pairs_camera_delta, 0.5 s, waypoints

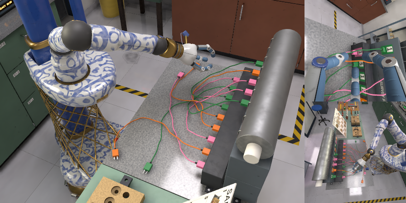R 235 -173 1248, 86 16 49, 45 24 -86, 35, tips 0 -25 147, 22 13 146, -22 13 147. Base. Camera 1754, -6 -68 -73

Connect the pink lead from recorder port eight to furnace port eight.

position x=-140 y=+31 z=+70 rotation rx=-4.0 ry=-26.9 rz=-22.1 grip=+1 index index_x=+0 index_y=+0 index_z=+0 middle middle_x=+0 middle_y=+0 middle_z=+0 | base forward=+0 left=+0 turn_left=+0.0
